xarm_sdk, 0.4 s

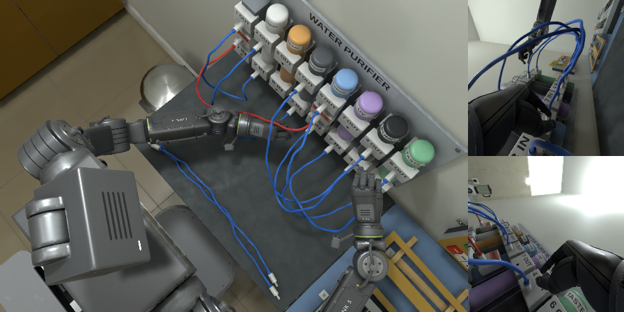R 543 -217 335, 77 49 -41, 6 59 81, 1, tips 12 28 104, 13 48 105, 6 37 62, -8 34 56, -18 32 50. L 544 -5 136, 74 -43 -52, -4 74 -67, 1, tips 13 -29 104, 13 -49 105, 5 -36 62, -8 -34 55, -18 -33 50. Base. Camera 183 -177 1286, 17 19 -97, 74 -67 0
right.set_servo_cartesian([543.3, -217.1, 335.3, 117.0, 24.9, 134.4])
right.set_gripper_position(13)
right.move_thumb(12.2, 28.3, 104.2)
right.move_index(13.4, 47.5, 105.3)
right.move_middle(5.5, 36.6, 62.5)
right.move_ring(-8.1, 33.8, 55.8)
right.move_little(-17.6, 32.4, 49.8)
left.set_servo_cartesian([543.6, -4.7, 136.4, -127.6, 32.2, -142.3])
left.set_gripper_position(8)
left.move_thumb(12.7, -29.2, 104.2)
left.move_index(13.4, -49.0, 105.2)
left.move_middle(5.4, -36.2, 62.2)
left.move_ring(-8.4, -33.8, 55.3)
left.move_little(-17.8, -32.6, 50.1)
base.move(0.0, 0.0, 0.0)

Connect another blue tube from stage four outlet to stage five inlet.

right.set_servo_cartesian([527.0, -223.1, 346.4, 115.9, 25.8, 129.8])
right.set_gripper_position(1)
right.move_thumb(12.4, 31.4, 104.2)
right.move_index(13.8, 45.4, 104.8)
right.move_middle(4.5, 36.6, 62.5)
right.move_ring(-9.1, 33.8, 55.8)
right.move_little(-17.9, 32.9, 49.1)
left.set_servo_cartesian([527.2, 11.8, 117.2, -127.0, 33.6, -140.8])
left.set_gripper_position(0)
left.move_thumb(13.0, -33.9, 103.5)
left.move_index(13.9, -44.3, 104.4)
left.move_middle(5.5, -37.2, 62.2)
left.move_ring(-8.4, -33.6, 54.8)
left.move_little(-17.8, -33.6, 50.1)
